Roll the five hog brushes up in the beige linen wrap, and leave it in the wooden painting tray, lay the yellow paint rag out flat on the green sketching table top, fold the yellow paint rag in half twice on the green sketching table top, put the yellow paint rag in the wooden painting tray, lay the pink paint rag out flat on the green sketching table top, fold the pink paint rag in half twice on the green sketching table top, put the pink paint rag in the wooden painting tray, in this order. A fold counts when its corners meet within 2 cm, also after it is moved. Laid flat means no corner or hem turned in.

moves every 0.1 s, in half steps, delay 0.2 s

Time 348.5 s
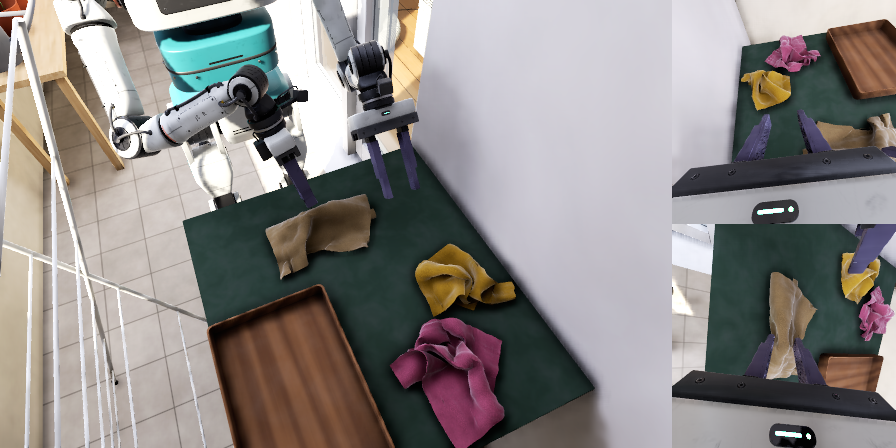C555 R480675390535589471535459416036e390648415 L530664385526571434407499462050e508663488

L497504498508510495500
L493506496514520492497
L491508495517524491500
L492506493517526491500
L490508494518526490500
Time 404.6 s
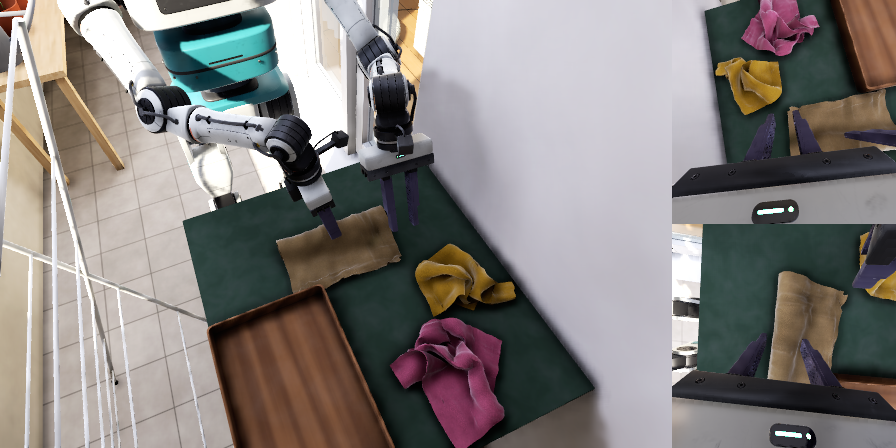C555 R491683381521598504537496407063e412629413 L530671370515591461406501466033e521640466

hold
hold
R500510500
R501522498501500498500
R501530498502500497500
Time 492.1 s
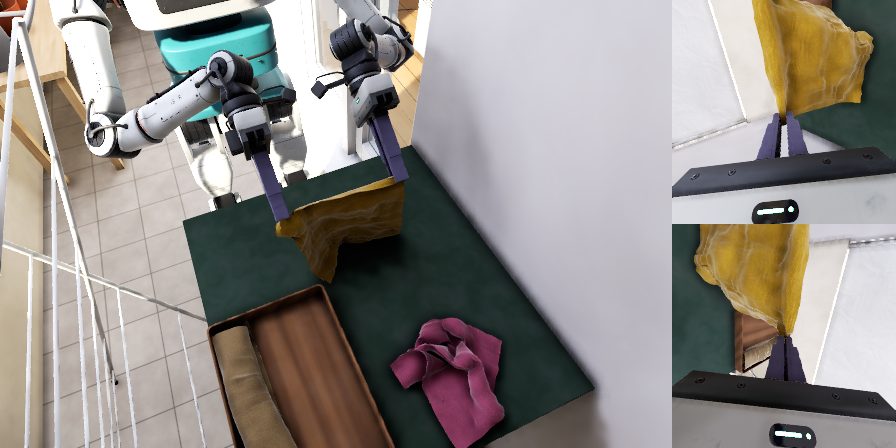C555 R474639352532553422519415450002e385638405 L526639373532553422483585550011e531644483

R504448486486500496500 L508450491488498497500
R504456486487500495500 L505456491488498497500
R502464489489500496500 L504464493489500496500
R500478493 L504480498492500498500
R499494497497500501500 L503492499
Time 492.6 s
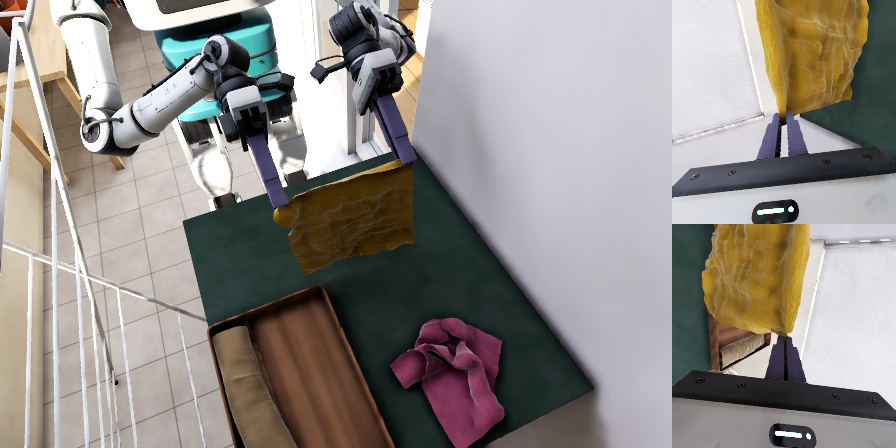C555 R475626348535542416516409461002e386634403 L527626370534543416484590540011e532641480

hold
L502502501
hold
hold
hold
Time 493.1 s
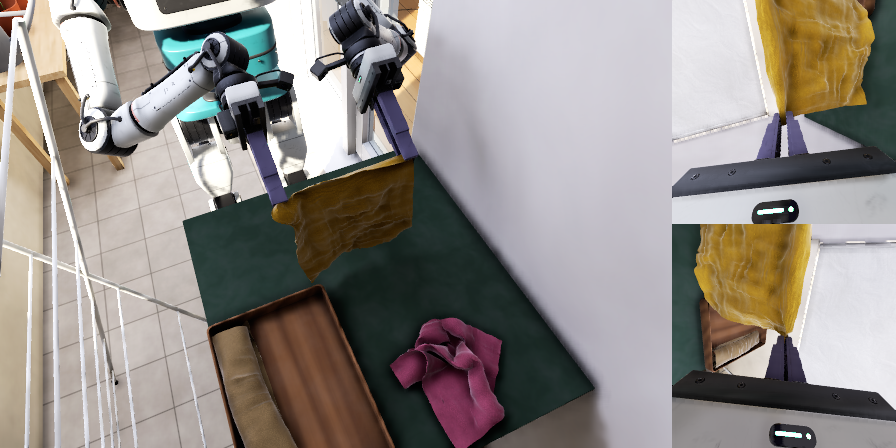C555 R475624348535540415516408463002e386633402 L527624370534540415485591537011e532641480

hold
hold
hold
hold
hold
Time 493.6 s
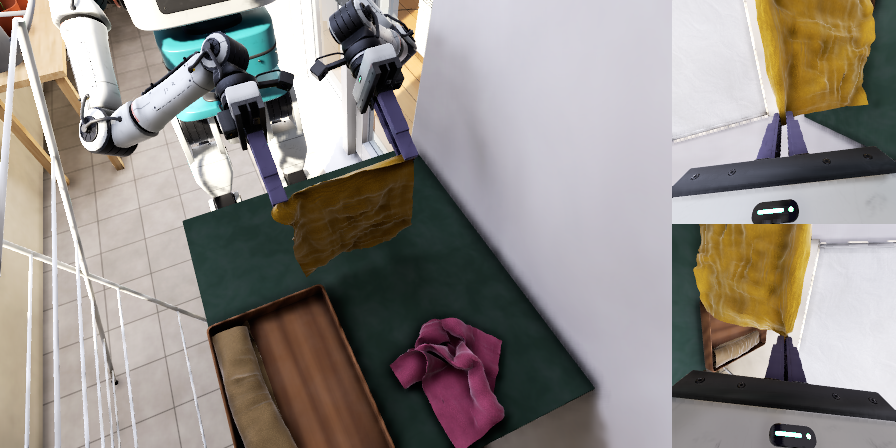C555 R475624348535540415516409463002e386633402 L527624370534540415485591537011e532641480

hold
hold
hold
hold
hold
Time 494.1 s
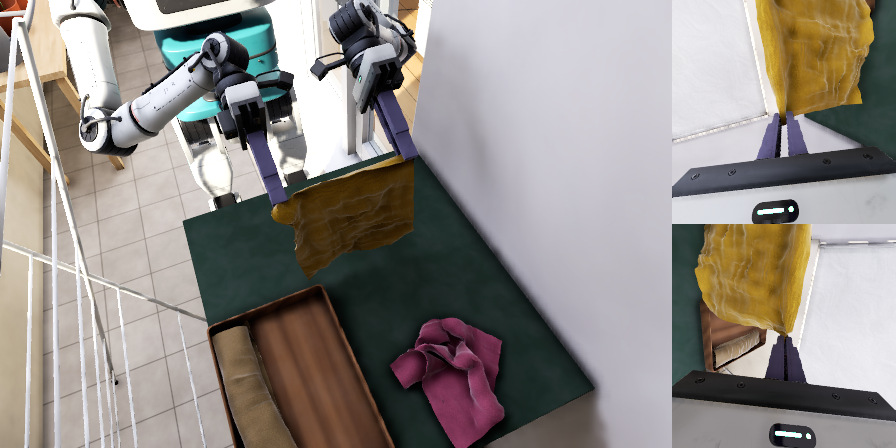C555 R475624348535540415516409463002e386633402 L527624370534540415485591537011e532641480

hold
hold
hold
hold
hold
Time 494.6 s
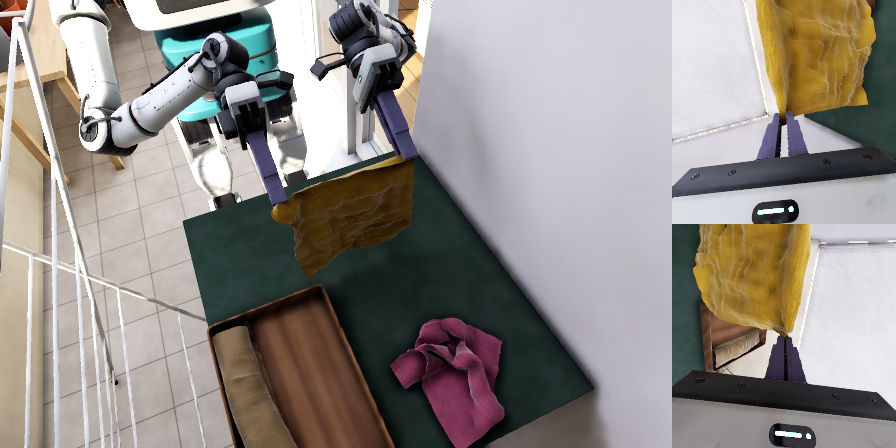C555 R475624348535540415516409463002e386633402 L527624370534540415485591537011e532641480

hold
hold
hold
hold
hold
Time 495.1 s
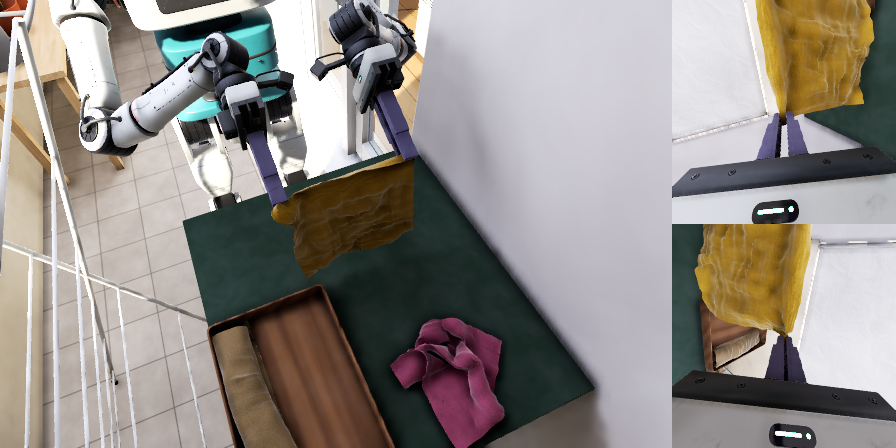C555 R475624348535540415516409463002e386633402 L527624370534540415485591537011e532641480

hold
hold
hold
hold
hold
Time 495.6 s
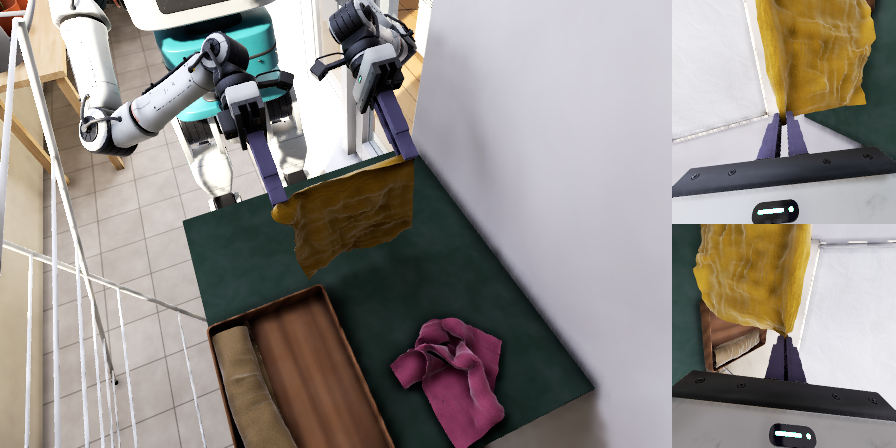C555 R475624348535540415516409463002e386633402 L527624370534540415485591537011e532641480

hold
R498524503503500502500 L501526503504498500500
R496548507508500502500 L499548506508498502500
R495560509510502503500 L495558509510500503500
R495558513510500503500 L493556512510500503500
R491550527509500505500 L490548524510500503500
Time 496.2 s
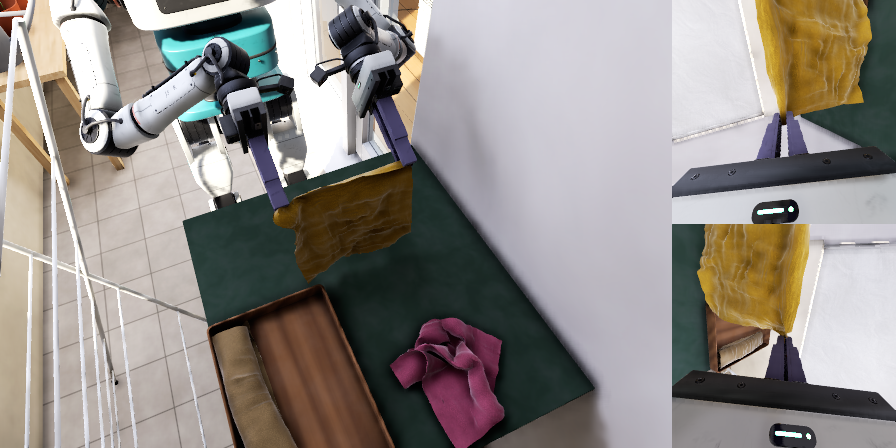C555 R475627349535542416516409461002e385635403 L527627370535542416484591539011e531643481

R484540542509500505500 L484540539509500505500
R477536554510500503500 L481534552509500505500
R474536559510500503500 L478534557508500502500
R476538556507502504500 L477538554508500502500
R478542552505502503500 L479542551508500502500
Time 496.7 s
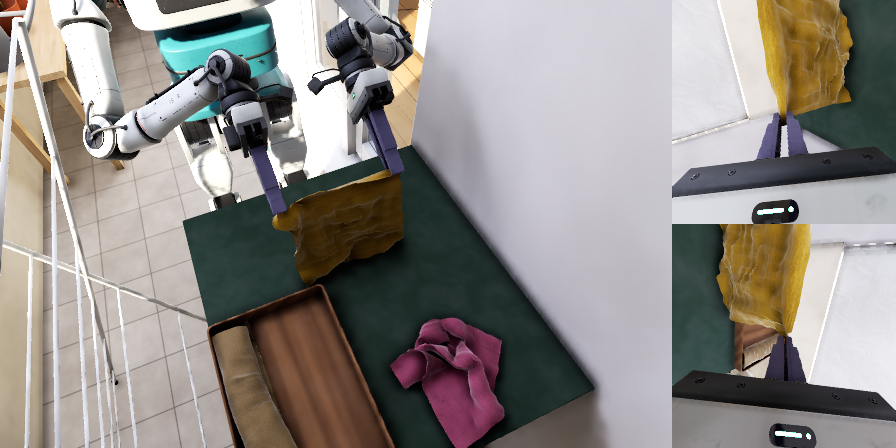C555 R471641358533551421519414453002e382641407 L523641379533551420480586547011e531647489

R479548551505500503500 L481546547508500502500
R480550549507500504500 L482548545506500501500e492520544
R481550547508500502500 L482550545505500503500e491518546
R481552547508500502500 L482552545505498503500
R480554549507500504500 L481554547508498502500
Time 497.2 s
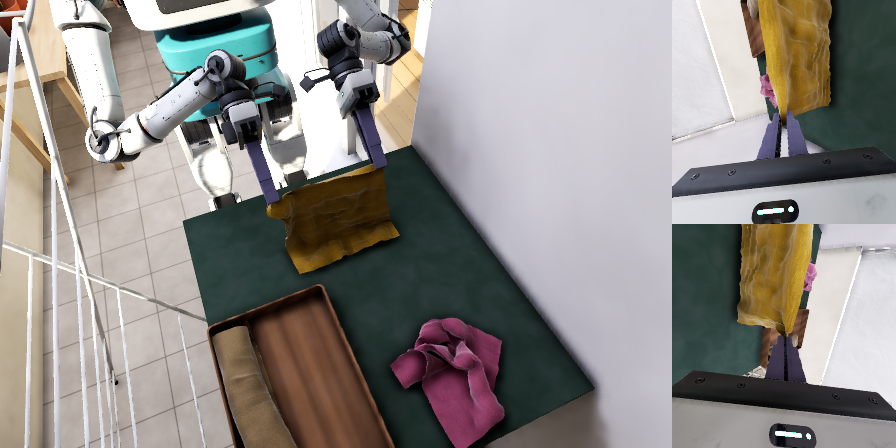C555 R465653372532556424522417448002e378649412 L518653393531557424479582553011e531651500

R480556549507500504500 L481554547508500502500
R480556549507502504500 L481556547510500503500
R480558549510502503500 L482558545510500503500
R481558547510500503500 L483556544510500503500
R481556544510500503500 L483556544509500505500
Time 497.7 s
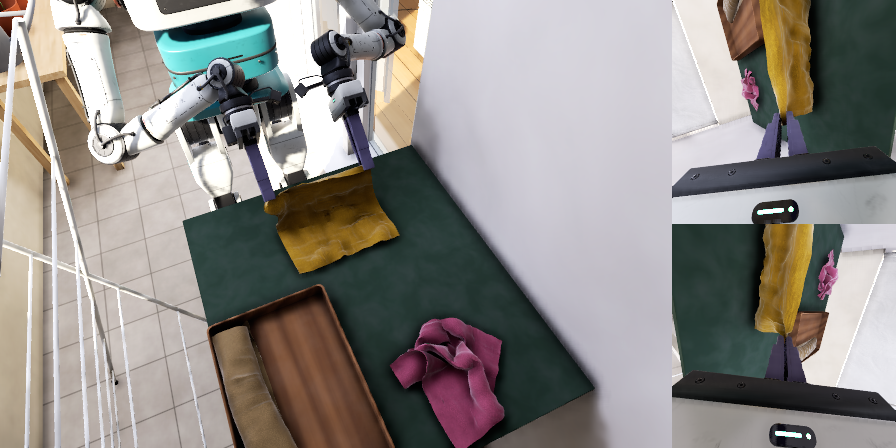C555 R460668386530562427524421443002e373656419 L513668406530562428476578558011e530653513

R482558543510500506500 L484556542510500503500
R483558541510500506500 L484556539510500503500
R485552537511500504500 L487552534511500504500
R489542531511500504500 L490544529511500504500
R492530521 L492530521508500502500
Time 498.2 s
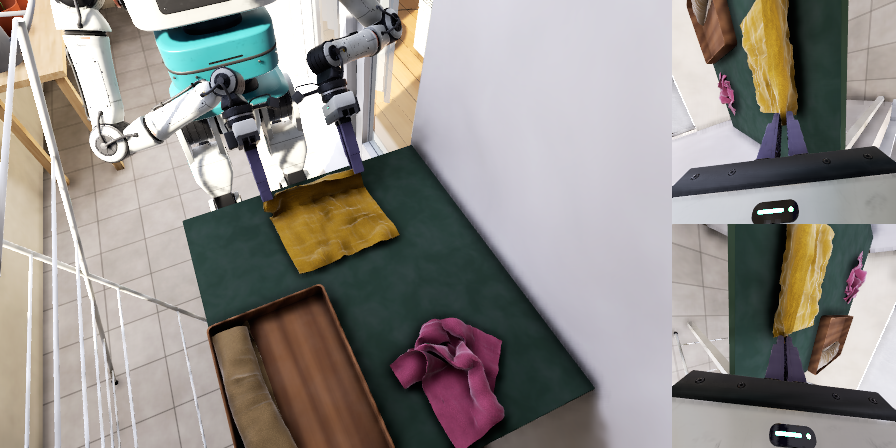C555 R455684398527569433526428436002e368661427 L508683417528569433474572564011e528654524

R495518513503500502500 L495516513503500502500
R495510509503500502500 L498508508503500502500
R496506507 L499506506
hold
L499502502
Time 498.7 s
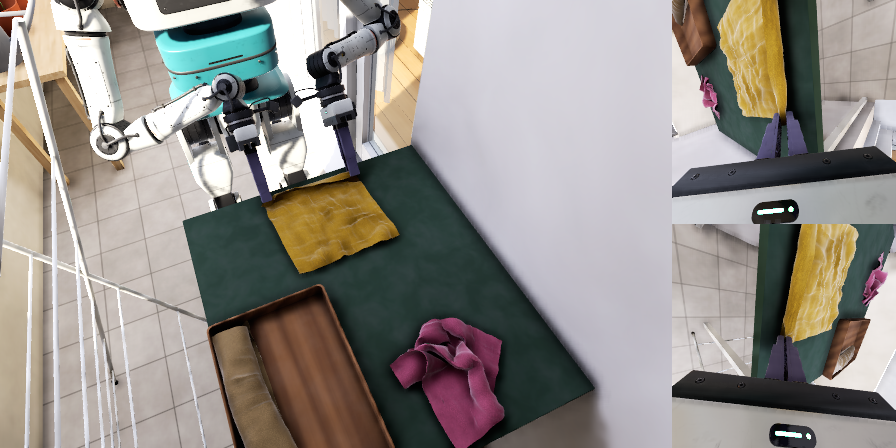C555 R453691403526574437528432432002e366663430 L506690422526574437472568568011e528653527

hold
L500500500
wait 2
R500500500502500501510 L500500500500500500508
R500500500502500501506
R500500500500500500510 L499500497500500500510
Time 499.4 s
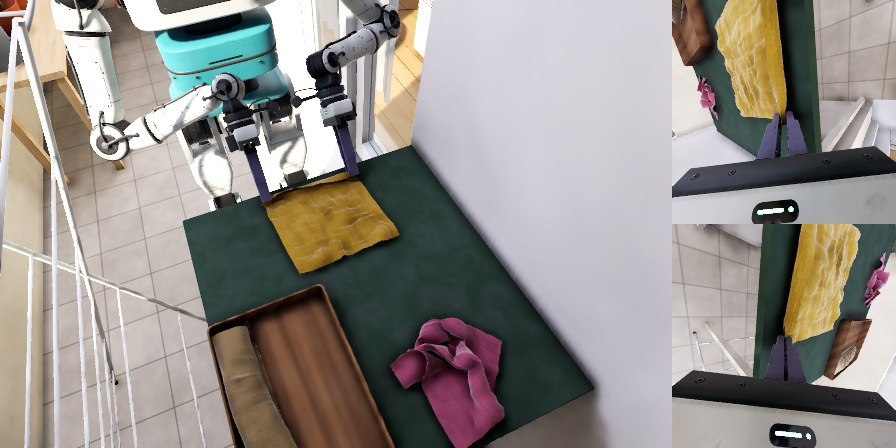C555 R453692404525574438528433432002e366663430 L506691423525574438472567569011e528653528

L499500497500500500506
R500498500500500500506 L498498499500500500505
L498498499
R501494503500500500503 L496496502502500501508
R497492510 L496492511507500504500
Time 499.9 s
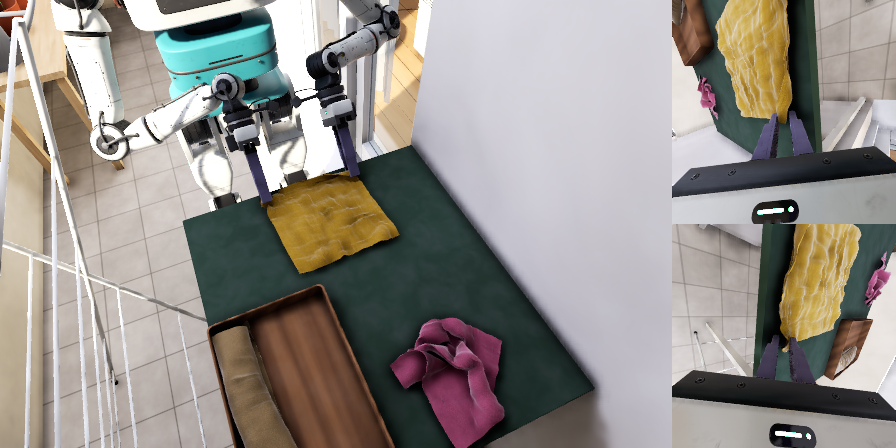C555 R453691404525574438528433431018e366663430 L505691423526574438472567569018e527653527

R495488516500500500503 L494486518510500503500
R494484518 L494482518511500504500
R495476513498500499506 L495476513513500505505
R498470503 L499470506516500507500
R501468498497500498506 L501468503519500507503
